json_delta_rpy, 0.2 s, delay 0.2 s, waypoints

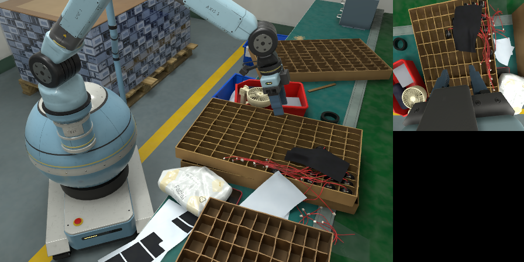R 626 672 237, 24 29 -93, 78 -63 0, 50. Camera 1343 180 823, -74 23 -64, 29 96 0

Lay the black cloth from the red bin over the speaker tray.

{"done": true}
